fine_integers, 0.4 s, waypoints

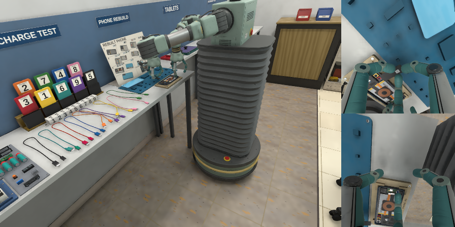R 358 107 837, 2 -10 -99, -95 32 -5, 74, tips 0 -45 146, 39 23 147, -39 22 146. L 457 260 837, 10 -2 -100, 99 -8 10, 16, tips 0 16 132, 14 -7 132, -14 -7 132. Base. Camera -328 1200 1310, 49 -68 -54, -84 -54 -8
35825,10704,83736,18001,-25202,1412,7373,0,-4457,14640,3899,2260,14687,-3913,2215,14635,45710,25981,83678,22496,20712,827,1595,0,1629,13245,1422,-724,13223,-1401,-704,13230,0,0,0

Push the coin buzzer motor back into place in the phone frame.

35913,10614,83527,18387,-24857,1549,7057,0,-4475,14642,3926,2288,14690,-3398,2000,14572,45719,25968,83676,22496,20714,827,111,0,1412,13100,956,-592,12984,-901,-499,12968,-7,0,1
